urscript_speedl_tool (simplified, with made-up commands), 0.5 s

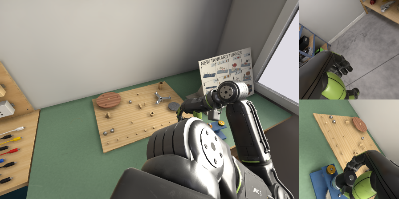R 153 455 395, 1 100 1, -83 1 56, 27, tips 16 25 124, 24 67 125, 7 67 125, -10 43 56, -22 42 51. L -374 310 -515, -1 100 0, 91 1 42, 41, tips 15 -19 124, 21 -75 125, 4 -75 125, -13 -75 121, -28 -76 109. Base. Head -70 40. Camera 594, 0 64 77, 100 0 0

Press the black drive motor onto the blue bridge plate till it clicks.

right: speedl(in_tool([0.001, 0.000, 0.024, 0.00, 0.00, 0.00]), a=5)
right: rq_move(222)
right: set_thumb([0.000, 0.000, 0.000])
right: set_index([0.000, 0.000, 0.000])
right: set_middle([0.000, 0.000, 0.000])
right: set_ring([0.000, 0.000, 0.000])
right: set_little([0.000, 0.000, 0.000])
left: speedl(in_tool([0.000, 0.000, 0.000, 0.00, 0.00, 0.00]), a=5)
left: rq_move(148)
left: set_thumb([0.000, 0.000, 0.000])
left: set_index([0.000, 0.000, 0.000])
left: set_middle([0.000, 0.000, 0.000])
left: set_ring([0.000, 0.000, 0.000])
left: set_little([0.000, 0.000, 0.000])
set_base([0.000, 0.000, 0.000])
set_head([0.00, 0.00])
